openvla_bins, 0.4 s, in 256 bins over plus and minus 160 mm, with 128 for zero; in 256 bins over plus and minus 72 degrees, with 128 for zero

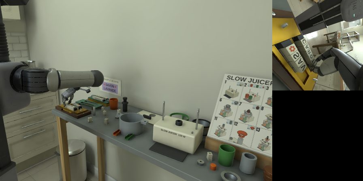R -454 89 1254, -30 83 47, -61 22 -76, 6, tips 13 26 104, 13 51 105, 6 37 53, -8 36 47. Base. Camera 1331, 2 -96 -28

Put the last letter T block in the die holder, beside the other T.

129 128 128 127 128 128 0 128 128 128 128 128 128 128 128 128 128 128 128 128 128 128
